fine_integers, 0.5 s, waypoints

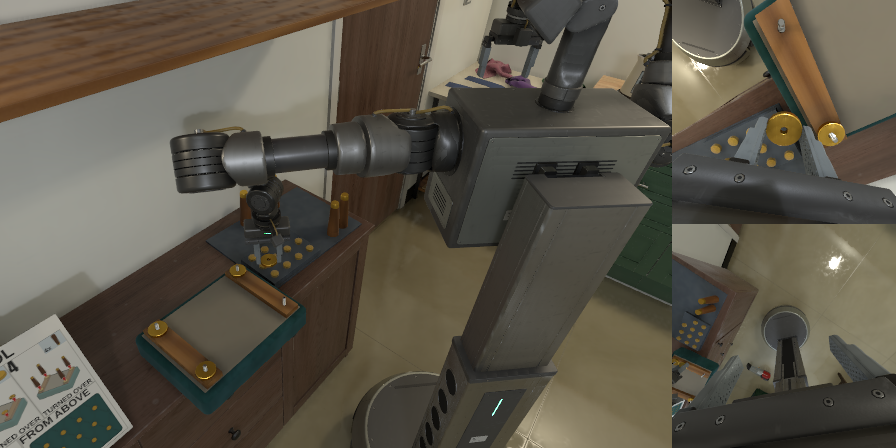R 381 -69 581, 0 0 -100, 0 -100 0, 110. L 195 538 150, 0 0 -100, -5 100 0, 42. Base. Camera -652 525 970, 76 -14 -64, -14 -99 6
38053,-6892,58096,31414,-9,-22,11000,19466,53761,15024,-827,31358,-39,4209,0,0,0

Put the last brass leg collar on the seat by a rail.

38054,-6961,58105,31418,-10,-17,11000,9084,50629,15563,-4698,31073,-99,3217,9,1,-4
